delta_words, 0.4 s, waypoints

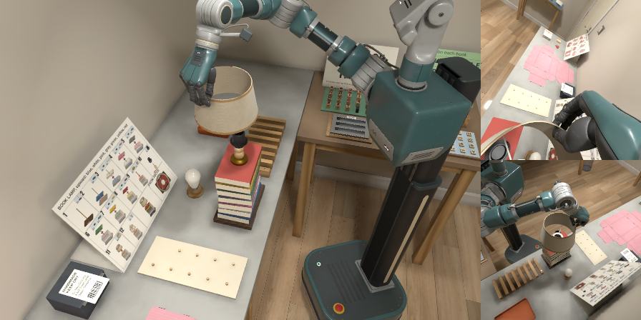R -99 584 841, 6 100 7, -52 9 -85, 0, tips 15 39 124, 23 51 125, 5 51 124, -10 42 56, -22 41 51. Base. Camera 1054, -1 69 72, 100 1 0

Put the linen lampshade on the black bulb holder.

R right 44 down 11 near 52 tipaway 1 ccw 5 open 1t505532483i497485492m500486492r500501499l501499501 B500500500
